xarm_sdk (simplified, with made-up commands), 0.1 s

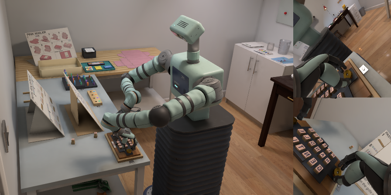R 421 -94 54, 0 -1 -100, 100 6 0, 25, tips 12 20 105, 20 58 105, 5 57 105. L 419 103 55, 0 1 -100, 100 4 0, 25, tips 13 -20 104, 21 -57 106, 6 -57 106. Base. Camera 849 1286 970, -36 -82 -44, -93 37 5
right.set_servo_cartesian([421.3, -93.6, 54.0, -180.0, 0.3, 93.6])
right.set_gripper_position(259)
right.move_thumb(11.8, 20.0, 104.5)
right.move_index(20.0, 57.6, 105.2)
right.move_middle(5.3, 56.8, 105.1)
left.set_servo_cartesian([419.3, 103.5, 54.5, -179.9, -0.4, 92.5])
left.set_gripper_position(262)
left.move_thumb(13.0, -19.9, 104.3)
left.move_index(21.2, -57.5, 105.7)
left.move_middle(6.1, -57.1, 105.7)
base.move(0.0, 0.0, 0.0)

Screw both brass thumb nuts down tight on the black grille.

right.set_servo_cartesian([421.5, -94.1, 53.5, -179.9, 0.3, 119.1])
right.set_gripper_position(313)
right.move_thumb(12.8, 18.0, 104.5)
right.move_index(20.0, 60.6, 105.2)
right.move_middle(5.3, 60.1, 105.2)
left.set_servo_cartesian([419.4, 104.1, 54.1, -179.9, -0.5, 118.0])
left.set_gripper_position(315)
left.move_thumb(13.3, -18.2, 104.3)
left.move_index(20.2, -60.5, 105.7)
left.move_middle(6.1, -60.3, 105.6)
base.move(-0.1, 0.0, 0.0)
